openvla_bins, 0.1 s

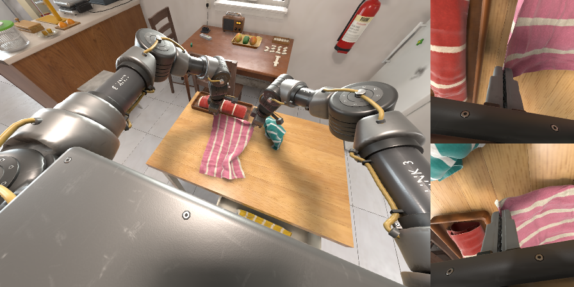R 206 -104 770, -10 32 94, -38 86 -33, 2. L 6 -173 812, -2 34 94, -37 87 -33, 2. Base. Camera 1520, 0 -54 -84

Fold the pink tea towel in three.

128 123 120 127 128 128 2 128 123 121 127 128 128 0 128 128 128
